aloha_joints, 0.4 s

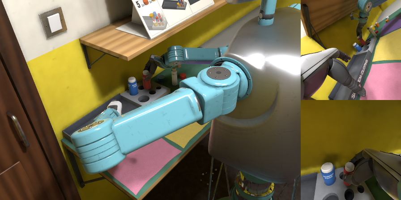R joints 48 16 -57 93 -1 -79 110, 601 -63 108, 41 41 -81, 74 -67 4, 28, tips 15 24 124, 21 67 125, 4 68 125. L joints 98 75 -125 117 16 -3 59, 459 244 117, 27 -26 -93, -68 63 -37, 96, tips 15 12 123, 21 -106 124, 4 -106 125. Torso joints 336. Base. Camera -217 738 813, 57 -57 -60, -75 -66 -9
[1.705, 1.301, -2.176, 2.040, 0.288, -0.059, 1.035, 1.00, 0.015, 0.012, 0.123, 0.021, -0.106, 0.124, 0.004, -0.106, 0.125, 0.844, 0.286, -0.987, 1.630, -0.013, -1.371, 1.914, 0.30, 0.015, 0.024, 0.124, 0.021, 0.067, 0.125, 0.004, 0.068, 0.125, 0.336, 0.000, 0.000, 0.000]

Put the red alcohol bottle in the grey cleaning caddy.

[1.703, 1.301, -2.174, 2.039, 0.287, -0.058, 1.036, 1.00, 0.015, 0.012, 0.123, 0.021, -0.106, 0.124, 0.004, -0.106, 0.125, 0.898, 0.227, -0.980, 1.473, 0.006, -1.298, 1.888, 0.14, 0.016, 0.036, 0.121, 0.020, 0.059, 0.124, 0.004, 0.064, 0.124, 0.337, 0.000, 0.000, 0.000]
